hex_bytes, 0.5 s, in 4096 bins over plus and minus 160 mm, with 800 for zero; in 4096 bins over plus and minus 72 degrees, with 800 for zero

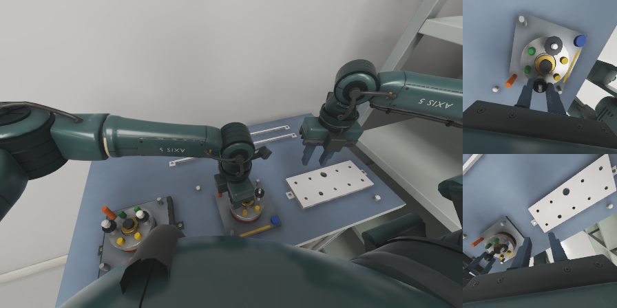R 215 361 306, 0 100 0, 100 0 -4, 35. L 8 444 239, 0 100 0, 36 0 -93, 26. Base. Camera 531, 0 74 67, 100 0 0

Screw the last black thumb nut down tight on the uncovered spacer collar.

800800800800800800AFB8007FA8008007FF6CDAA1800800800
